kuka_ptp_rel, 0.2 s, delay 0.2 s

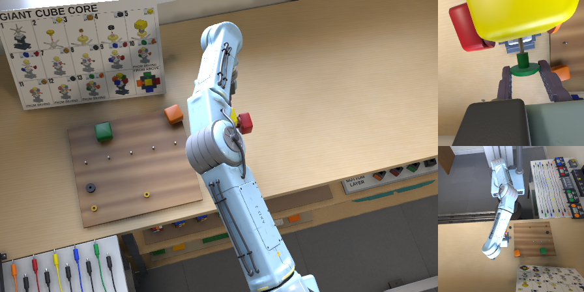R joints -15 72 -50 53 1 117 118, 665 -30 153, -43 0 -90, 2 100 -1, 41. Torso joints 553. Base. Camera 82 234 1336, 36 -16 -92, -28 -96 6

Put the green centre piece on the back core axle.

PTP_REL {A1 -0.68, A2 -0.56, A3 -0.23, A4 2.06, A5 0.64, A6 -1.34, A7 -0.10}
GRIP(28.8)
